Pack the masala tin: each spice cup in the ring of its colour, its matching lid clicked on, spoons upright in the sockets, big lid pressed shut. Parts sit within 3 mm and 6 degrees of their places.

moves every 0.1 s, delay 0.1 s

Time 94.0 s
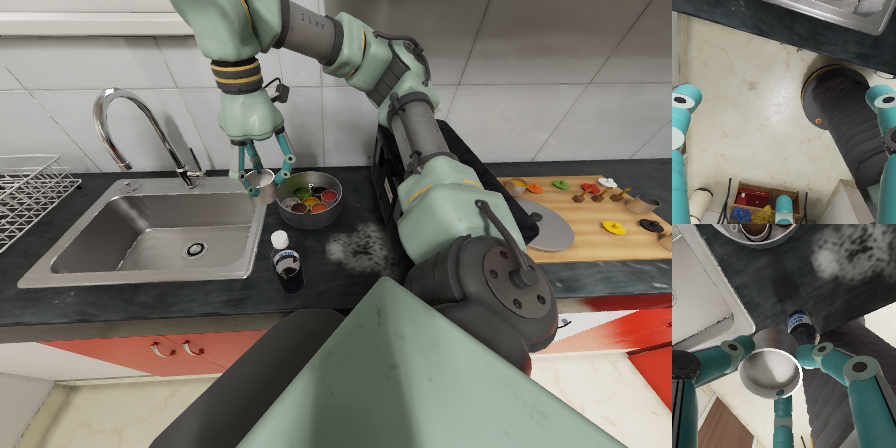C548 R467563336500600500559500420047t500463647i517510647m466518647e527531362 L375528277500600500567500574142t500582647i571459647m429459647e394492213 E452548

hold
hold
hold
hold
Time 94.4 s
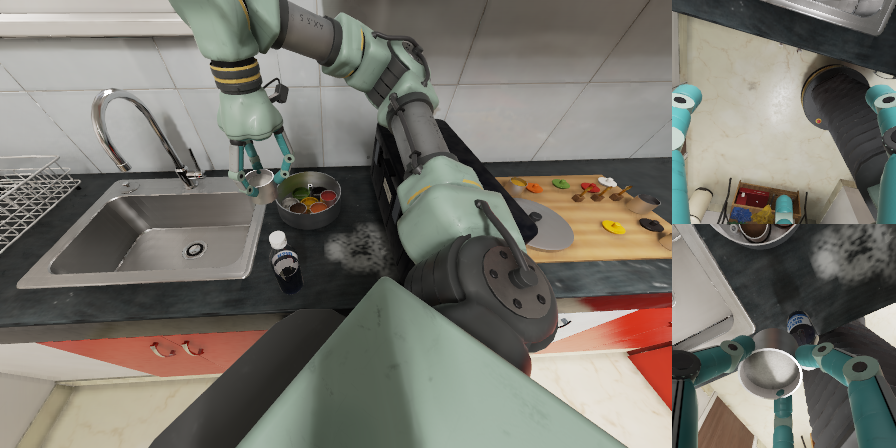C548 R467563336500600500559500420047t500463647i517510647m466518647e526531362 L375528278500600500567500574142t500582647i571459647m429459647e394492214 E452548

hold
R501510507
R500522517500501500500
R499538530
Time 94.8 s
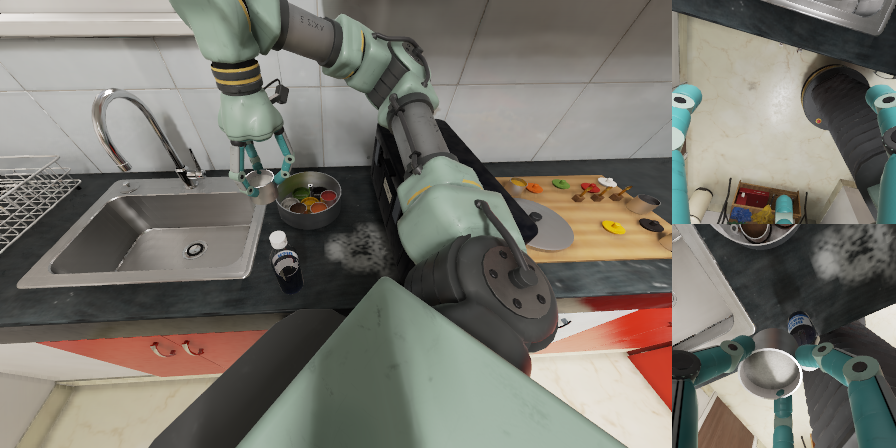C548 R466566338500600500559500420047t500463647i517510647m466518647e527532362 L375528278500600500567500574142t500582647i571459647m429459647e394492214 E452548

R499547540500502500500
R498550548
R498549554500502501500
R498544559500502501500
